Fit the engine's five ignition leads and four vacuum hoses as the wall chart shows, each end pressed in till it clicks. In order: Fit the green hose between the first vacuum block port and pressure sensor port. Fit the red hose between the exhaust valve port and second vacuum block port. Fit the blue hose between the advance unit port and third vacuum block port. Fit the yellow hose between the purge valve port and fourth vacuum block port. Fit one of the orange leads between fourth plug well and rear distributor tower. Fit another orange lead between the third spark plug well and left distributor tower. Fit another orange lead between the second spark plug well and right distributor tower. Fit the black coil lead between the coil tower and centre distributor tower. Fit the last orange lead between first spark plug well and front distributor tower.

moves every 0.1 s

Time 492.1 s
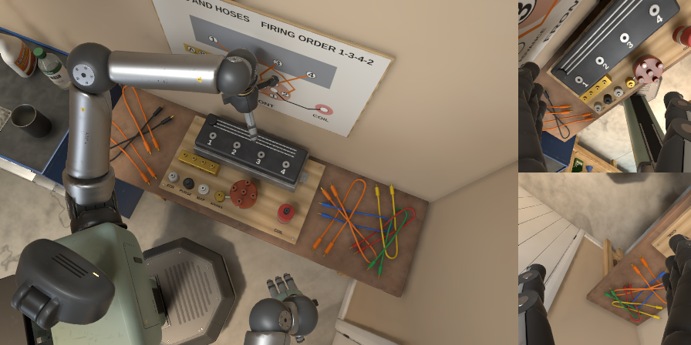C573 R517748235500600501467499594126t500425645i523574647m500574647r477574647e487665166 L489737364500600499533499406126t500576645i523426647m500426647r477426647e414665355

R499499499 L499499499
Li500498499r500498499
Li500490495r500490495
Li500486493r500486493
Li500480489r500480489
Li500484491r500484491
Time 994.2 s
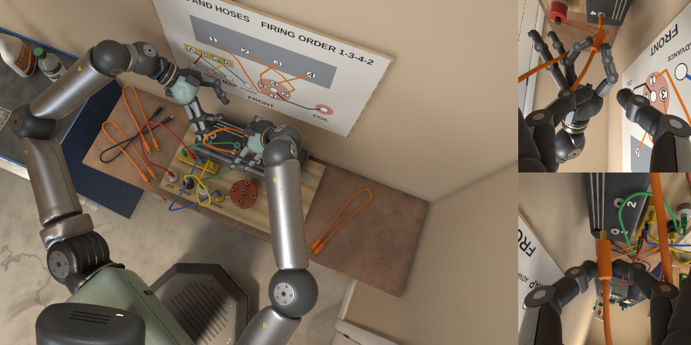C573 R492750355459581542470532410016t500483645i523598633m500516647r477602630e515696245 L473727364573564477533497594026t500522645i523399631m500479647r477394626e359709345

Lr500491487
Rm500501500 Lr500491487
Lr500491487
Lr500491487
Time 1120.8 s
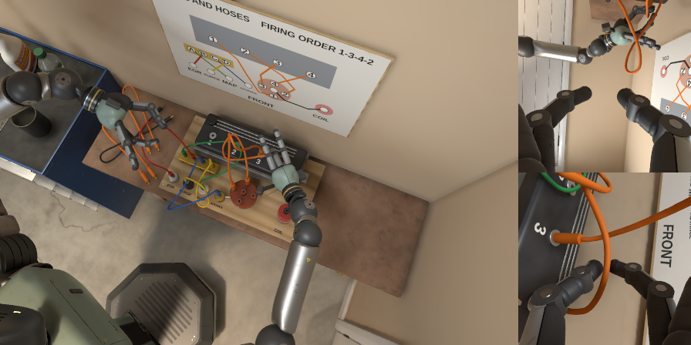C573 R510774347465534587487406532003t500490645i523600632m500510646r477603629e507750213 L434717341584542465539501592027t500523645i523400632m500478646r477398630e305716341

Rt500505500m500496500
Rt500504500m500495500
Rm500495500
Rt500503499m500496499r500499501
Rt500505498i500500499m500494497r500496504
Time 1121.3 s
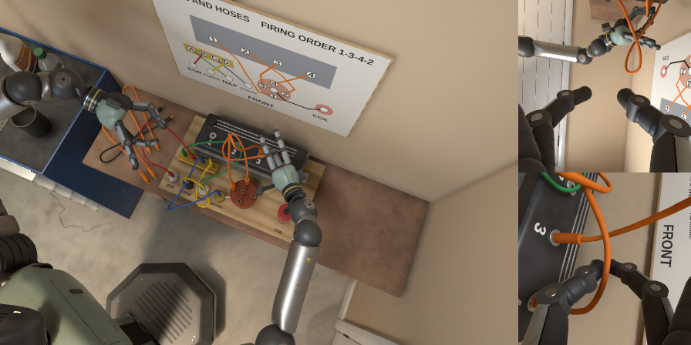C573 R510774347465534587487406532000t500493645i523600632m500507647r477602629e507750213 L434717341584542465539501592027t500523645i523400632m500478646r477398630e305716341

Ri500499501r500494505
R499497498i500498501r500494505
R499495497i500499501
R498491495r500496503
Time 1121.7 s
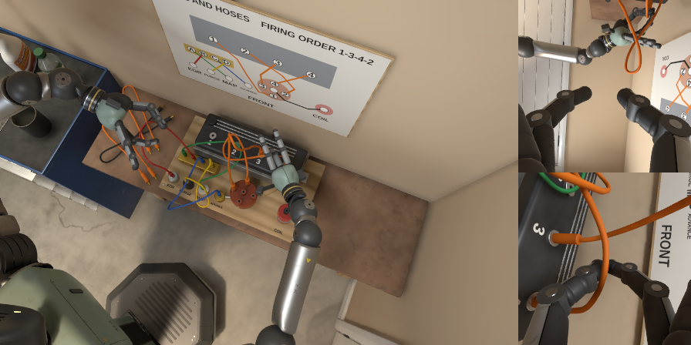C573 R510773347465534587487406532000t500493645i523597634m500507647r477596634e507750212 L434717341584542465539501592027t500523645i523400632m500478646r477398630e305716341

R497488493t500506498i500497502m500492497
R496485490t500510496i500498502m500486494r500496503
R495483488t500512494i500496503m500483492r500494504
R494482486i500494504r500493504
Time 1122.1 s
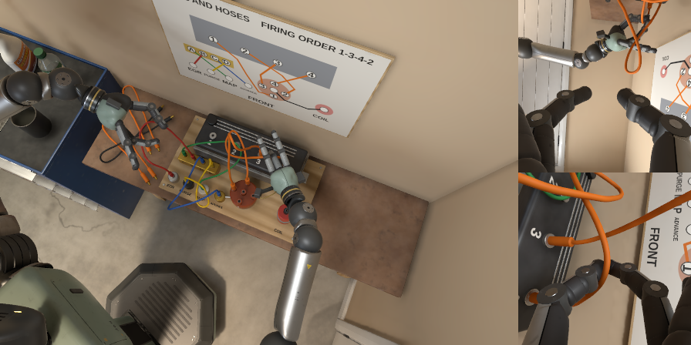C573 R508767343465534587487406532000t500494645i523594636m500506646r477591638e509749209 L434717342584542465539501592027t500523645i523400632m500478646r477398630e305716341

R493484485r500493504
R493485485i500494504r500493504
R492485484i500494504r500493504
R491487484i500494503r500493504e504496486
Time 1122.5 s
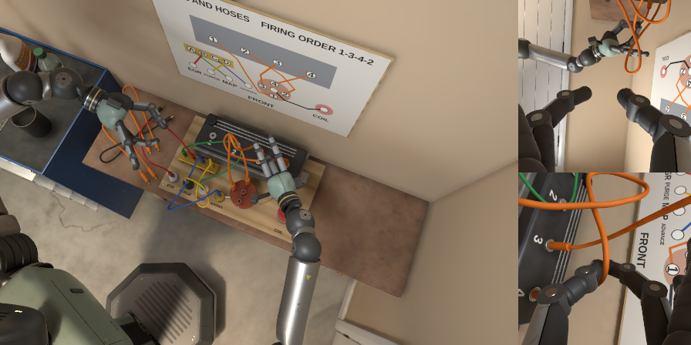C573 R506762337465535587487406532000t500493645i523587641m500505646r477583643e511748203 L435717342584542465539501592027t500523645i523400632m500478646r477398630e305716341

R491489485i500497502
R492489488i500498501
Ri500497501
Ri500498501r500499500
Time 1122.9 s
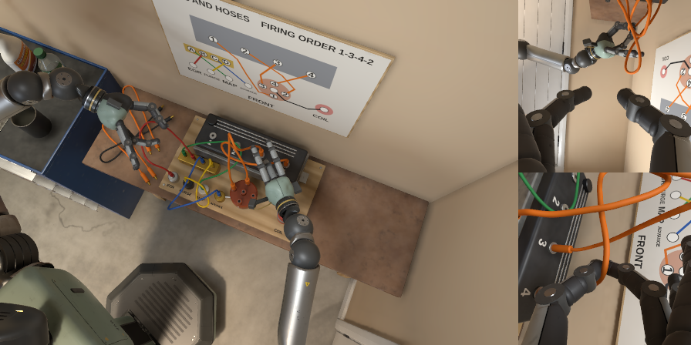C573 R504760334465535587487406532000t500491646i523582643m500504646r477579645e512748198 L435717342583542465539501592027t500523645i523400632m500478646r477398630e305716341

Ri500498501
Ri500497501r500499500
Ri500498501
Rt500509495i500503498m500492495r500504498
Rt500497498i500514492m500504499r500514492
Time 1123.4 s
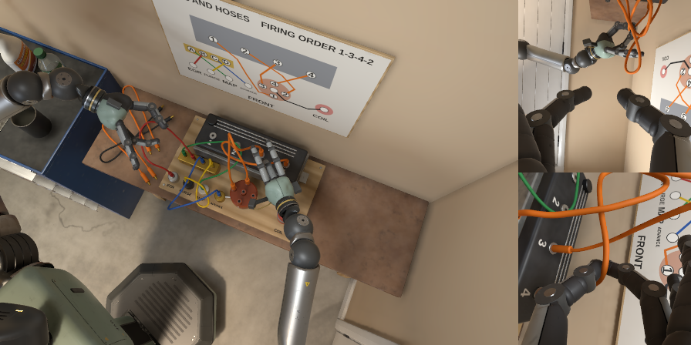C573 R504760334465535587487406532000t500491646i523582643m500504646r477580644e512748198 L435717342584542465539501592027t500523645i523400632m500478646r477398630e305716341

Rt500488499i500518489m500515501r500518489
Rt500487499i500517488m500517501r500517489
Rt500488499m500515501r500514490
Rt500492499i500507494m500507501r500508494
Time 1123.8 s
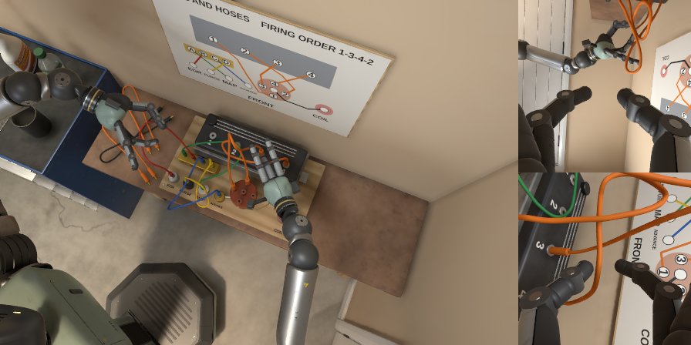C573 R503759334465534587487406532025t500478645i523600632m500520646r477600631e512747198 L434717341584542465539501592027t500523645i523400632m500478646r477398630e305716341

Rr500505496
Rt500499500i500502498
Rt500502500r500501499
hold
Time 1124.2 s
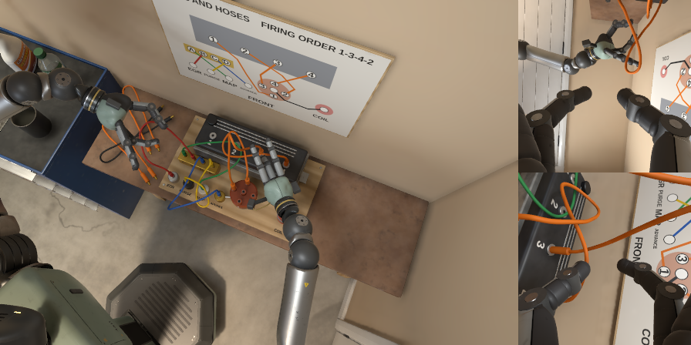C573 R504759334465534587487406532028t500476645i523602629m500521647r477603629e512747198 L434717341584542465539501592027t500523645i523400632m500478646r477398630e305716341

R500499496
R502499493
R504499488
R505499485
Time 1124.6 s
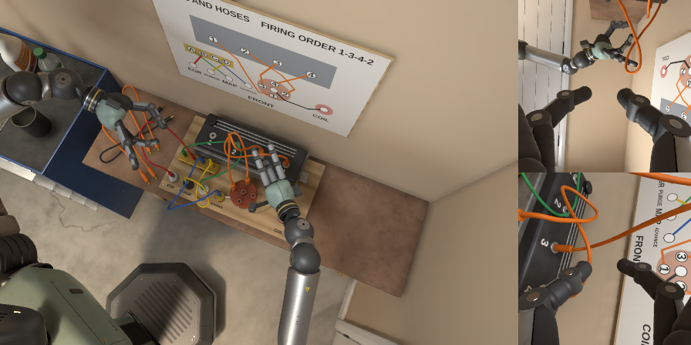C573 R505759331465534587487406532027t500477645i523603629m500521647r477603629e512748196 L434717341584542465539501592027t500523645i523400632m500478646r477398630e305716341

R506498483
R508496483
R508494483
R509493482
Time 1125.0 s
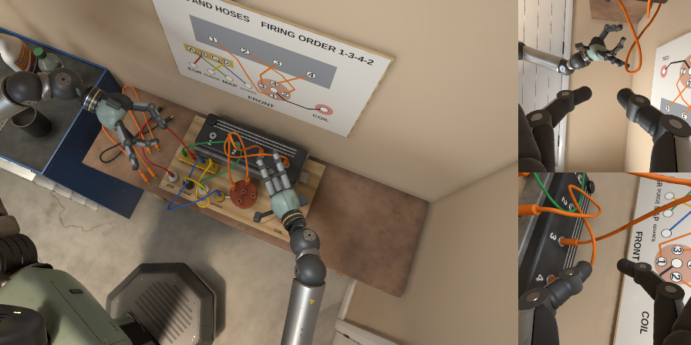C573 R508758324465534587487406532026t500477645i523603629m500521647r477603629e513747190 L434717341584542465539501592027t500523645i523400632m500478646r477398630e305716341

R506494482502498497500
R503495481504496492500
R501496478505495489500
R501496475505495487500
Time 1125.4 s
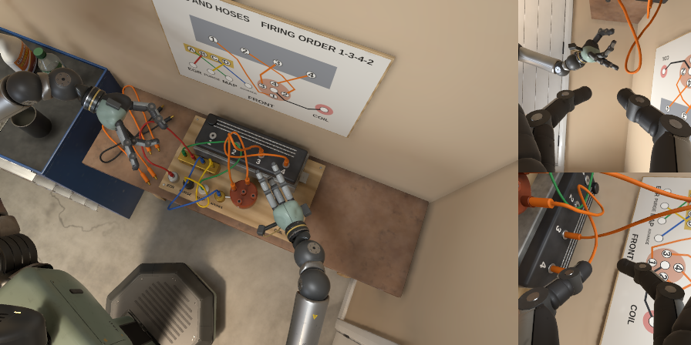C573 R510756316464534587473407525026t500477645i523603629m500521647r477603629e514746182 L434717341584542465539501592027t500523645i523400632m500478646r477398630e305716341

R501495474506495485500
R500495474506494485500
R500494474506494486500
R500493475506494486500
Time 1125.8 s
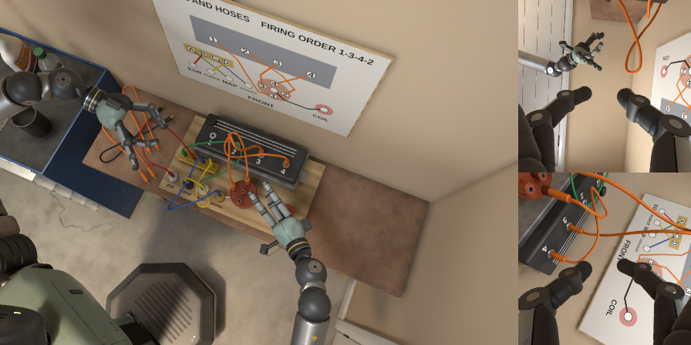C573 R510754305465534587452414514026t500477645i523603629m500521647r477603629e514744171 L434717341584542465539501592027t500523645i523400632m500478646r477398630e305716341

R499492476506494485500
R499492476506494485500
R498492476506494485500
R498491477506494486500
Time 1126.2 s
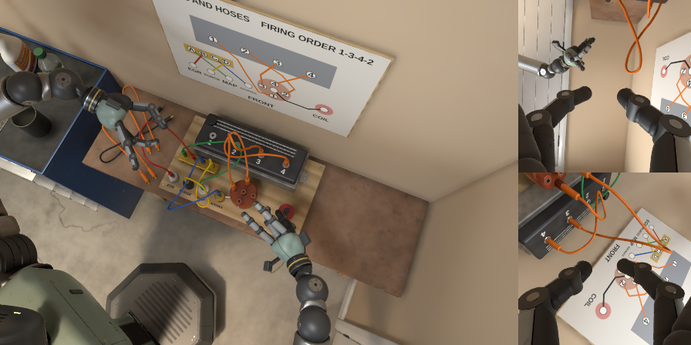C573 R510751295465534587433426502026t500477645i523603629m500521647r477603629e512741161 L434717341584542465539501592027t500523645i523400632m500478646r477398630e305716341

R498490478506494486500
R497489478506494485500
R496488478506494485500
R497487477506494485500
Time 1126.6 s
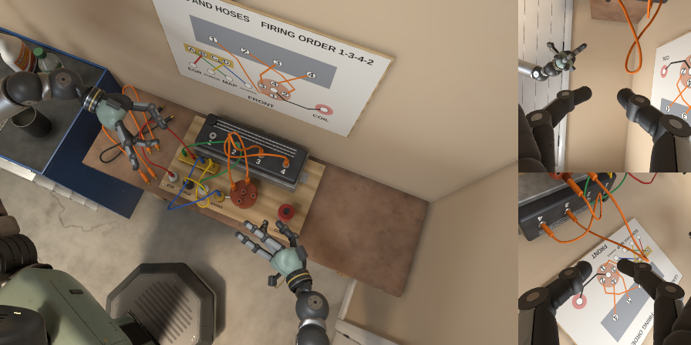C573 R509746285465534587418443490026t500477645i523603629m500521647r477603629e510737152 L434717341584542465539501592027t500523645i523400632m500478646r477398630e305716341

R496486478506494486500
R496485479506494486500
R496484479506494485500
R495483479506493485500
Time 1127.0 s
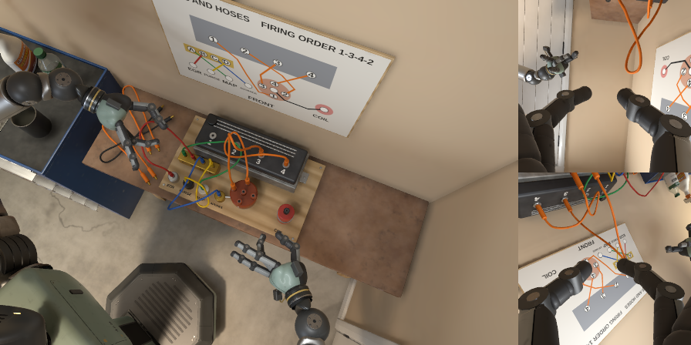C573 R507740276465534587409464478026t500477645i523603629m500521647r477603629e507734144 L435717341584542465539501592027t500523645i523400632m500478646r477398630e305716341

R495482479506494485500
R494482480506494486500
R494481480506494486500
R494481481506494486500
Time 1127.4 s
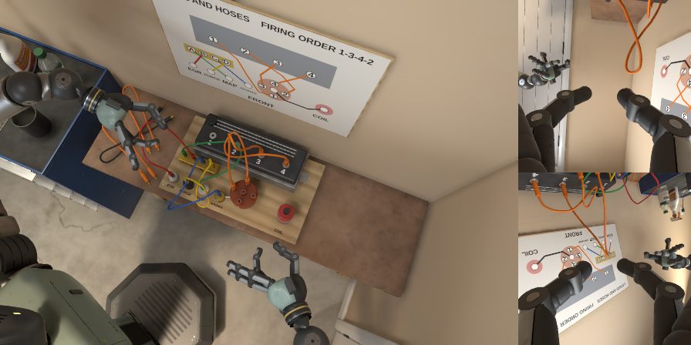C573 R505732268464534587407486467026t500477645i523603629m500521647r477603629e503730136 L434717341584542465539501592027t500523645i523400632m500478646r477398630e305716341

R494483484505495487500
R495485487504496490500
R497491492503497494500
R498496497
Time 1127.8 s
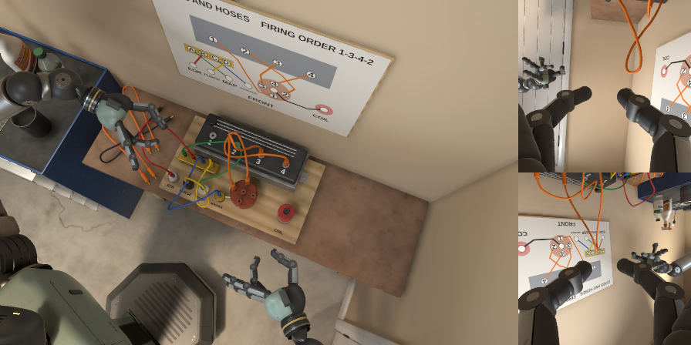C573 R504727263464534587408500462026t500477645i523603629m500521647r477603629e500728132 L434717341584542465539501592027t500523645i523400632m500478646r477398630e305716341

hold
hold
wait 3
R499499500
hold
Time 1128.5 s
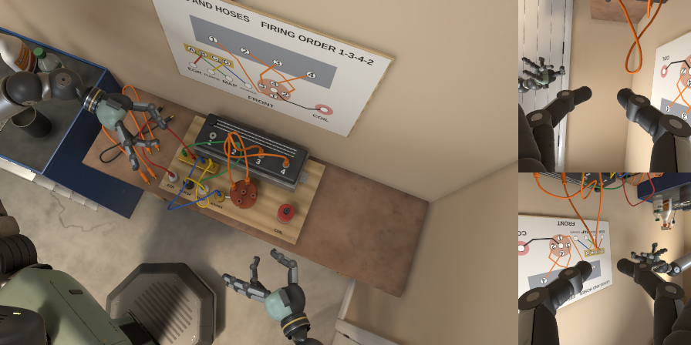C573 R503727264464534587408500462026t500477645i523603629m500521647r477603629e500728133 L434717341584542465539501592027t500523645i523400632m500478646r477398630e305716341

hold
hold
B500500503
B501500513
B503501529
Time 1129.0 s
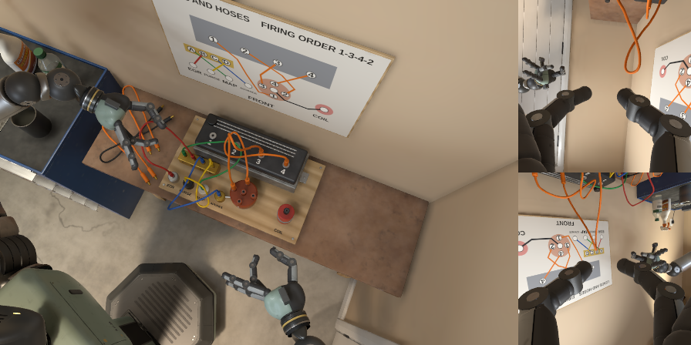C573 R503727266463534586408500460026t500477645i523603629m500521647r477603629e501728135 L433717342584542466537501593027t500523645i523400632m500478646r477398630e304716340

B506501545
B507501557
B508501565
B508502569
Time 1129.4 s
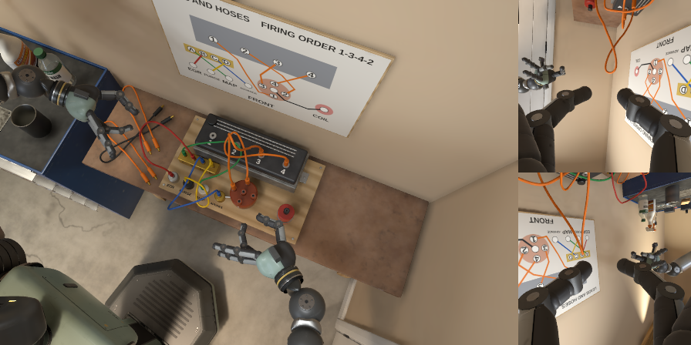C573 R494727288449534579416500446026t500477645i523603629m500521647r477603629e514728159 L413717353588542480522501598027t500523645i523400632m500478646r477398630e285716330

B507502566
B506501558
B505501548
B504500532
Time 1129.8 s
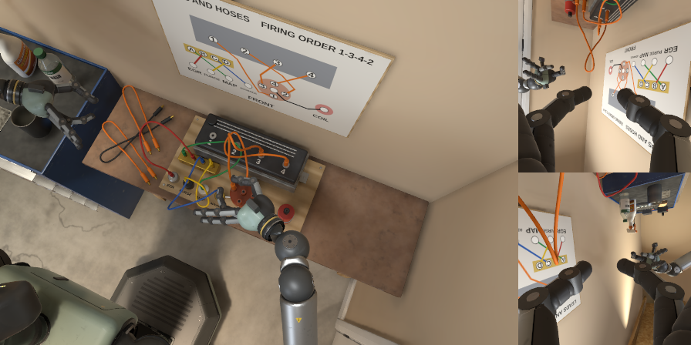C573 R479727311436534569427500432026t500477645i523603629m500521647r477603629e522728187 L388717359591542496504501600027t500523645i523400632m500478646r477398630e267716314

B502500515
R501500498
hold
hold
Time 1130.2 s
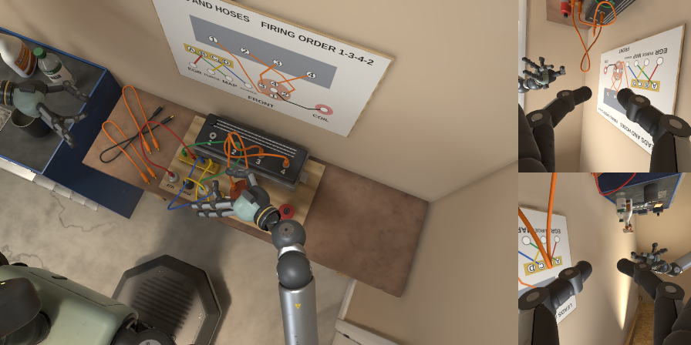C573 R477727314434534567428500430026t500477645i523603629m500521647r477603629e523728191 L385717360591542498502501600027t500523645i523400632m500478646r477398630e264716312

hold
hold
hold
hold
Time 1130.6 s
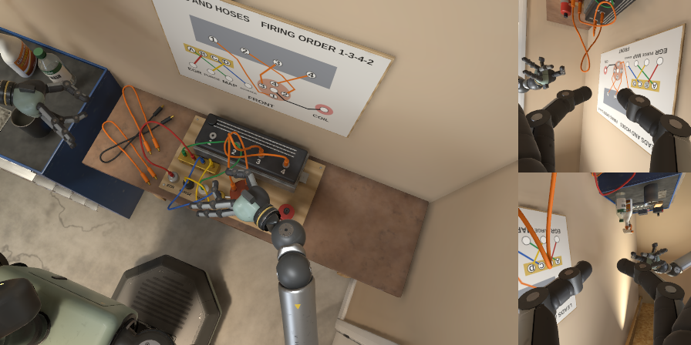C573 R477727314434534567428500430026t500477645i523603629m500521647r477603629e523728191 L384717360591542498502501600027t500523645i523400632m500478646r477398630e265716312

hold
L503512505503501504500
L507526513507503508500
L511537519511504511500
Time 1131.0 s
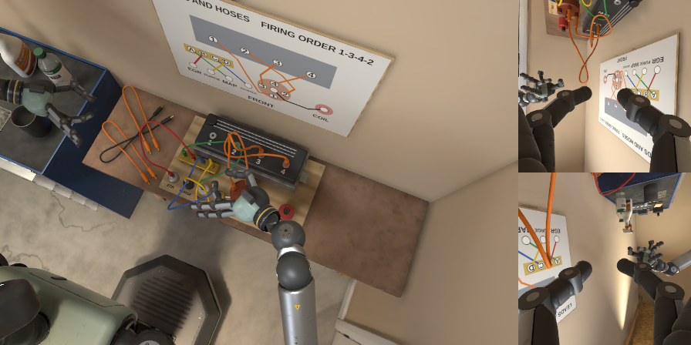C573 R477727314434534567428500430026t500477645i523603629m500521647r477603629e523728191 L386725364587549499505494600027t500523645i523400632m500478646r477398630e267715315

L512542522514506514500
L513545523515508518500
L514546523517510521500e540479525
L515548524517512523500e545476524
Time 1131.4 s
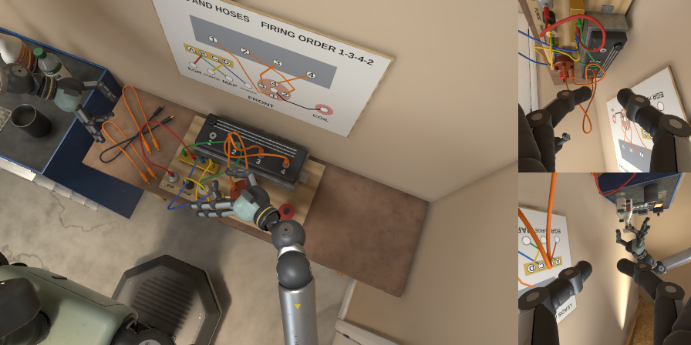C573 R477727314434534567428500430026t500477645i523603629m500521647r477603629e523728191 L392746375571571502523475594027t500523645i523400632m500478646r477398630e280709324

L514547524517513524500
L514547524516515525500
L515547524514516525500
L515547525512517525500
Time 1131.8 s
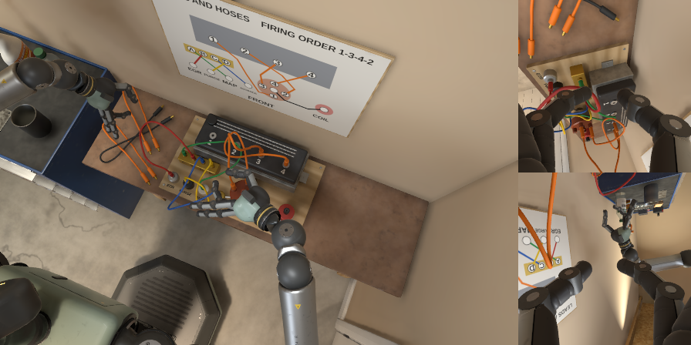C573 R477727314434534567428500430026t500477645i523603629m500521647r477603629e523728191 L398767386542591506554470578027t500523645i523400632m500478646r477398630e305701334

L515548525511518525500
L515548525509517524500
L515548525506516523500
L514546523504515521500
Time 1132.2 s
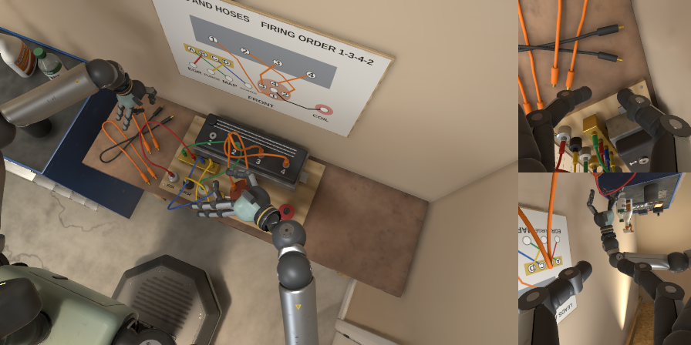C573 R477727314434534567428500430026t500477645i523603629m500521647r477603629e523728191 L404789397510599509581487558027t500523645i523400632m500478646r477398630e340702337

L514545518503514518500
L507542497503511514500
L499540474502509510500
L490528460501505506500
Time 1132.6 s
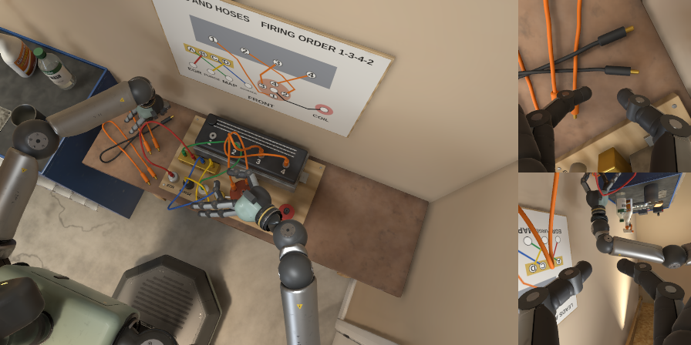C573 R478727314434534567428500430026t500477645i523603629m500521647r477603629e523728190 L406807394492599511590502544027t500523645i523400632m500478646r477398630e360712335

L489514454500501502500
L491503458
L494501465
L497500478
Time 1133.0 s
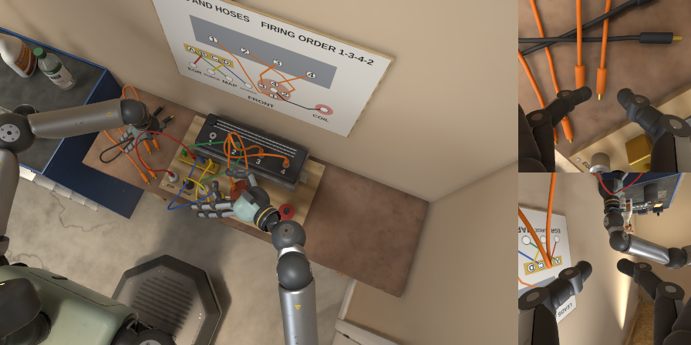C573 R477727314434534567428500430026t500477645i523603629m500521647r477603629e523728190 L403809377491599512590503544027t500523645i523400632m500478646r477398630e349708337

L498500491
hold
hold
hold
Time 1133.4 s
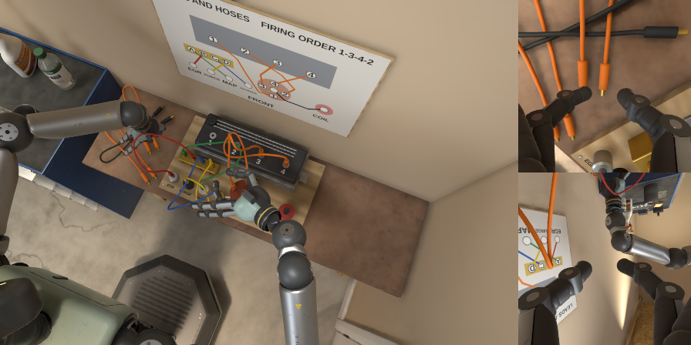C573 R478727314434534567428500430026t500477645i523603629m500521647r477603629e523728191 L403809377491599511590503544027t500523645i523400632m500478646r477398630e347707338

L499499499
L499499499
L497499500
hold
hold
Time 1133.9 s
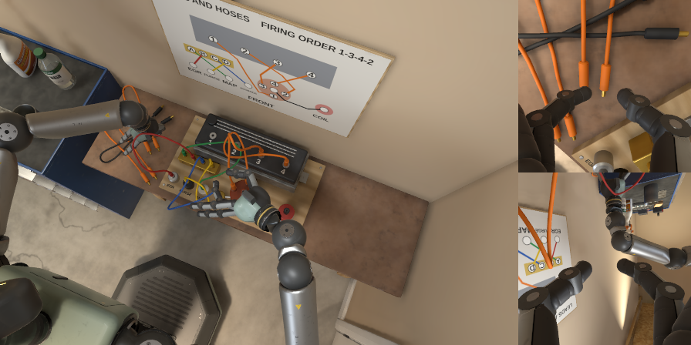C573 R478727314434534567428500430026t500477645i523603629m500521647r477603629e523728191 L402809377491599511590503544027t500523645i523400632m500478646r477398630e347707338

hold
L503508496501500500500
L506517493503500501500
L504521494503501501500
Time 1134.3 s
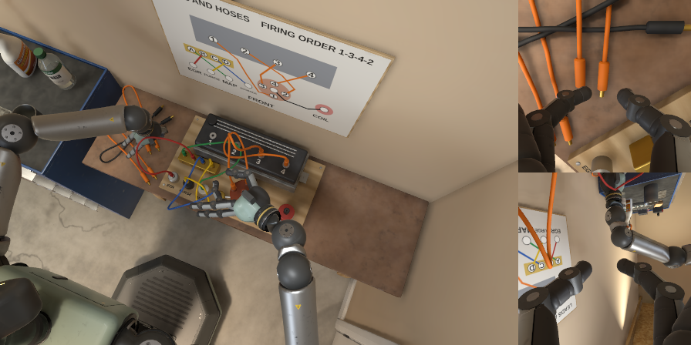C573 R477727314434534567428500430026t500477645i523603629m500521647r477603629e523728191 L404813375490599514590503544027t500523645i523400632m500478646r477398630e349709338

L502519497502501501500
L500516499
L499513499
L498511499
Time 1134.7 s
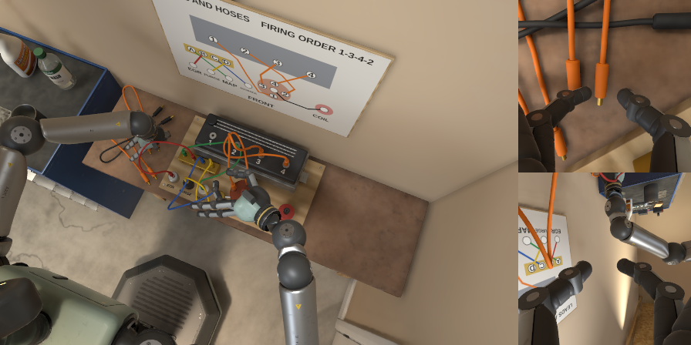C573 R478727314434534567428500430026t500477645i523603629m500521647r477603629e523728191 L404820375490598515590503543027t500523645i523400632m500478646r477398630e351714338

L499510499
L499508500
L499507500
L500505501
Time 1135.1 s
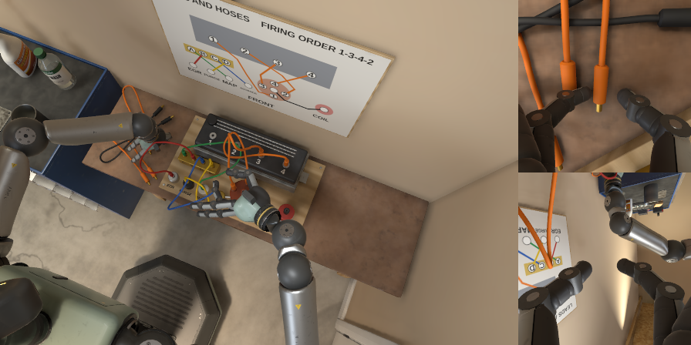C573 R478727314434534567428500430026t500477645i523603629m500521647r477603629e523728191 L405824375490598514590503543026t500523645i523400632m500479646r477398630e352717338

L502503501
hold
L500501500
Lt500502501
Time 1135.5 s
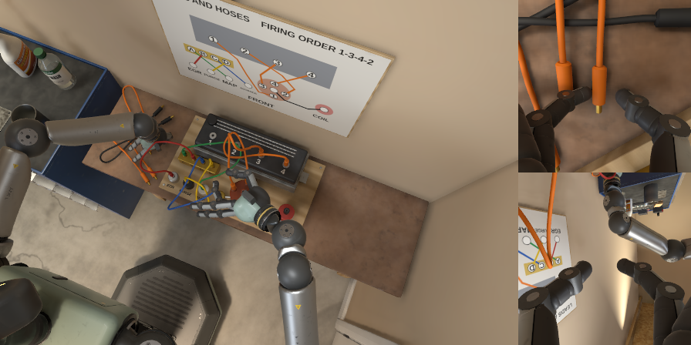C573 R477727314434534567428500430026t500477645i523603629m500521647r477603629e523728191 L405824376490598515590503543024t500521644i523400632m500479646r477398630e353717338

hold
Lt500501501i500497497m500501500
Lt500497501m500504500
L499501499
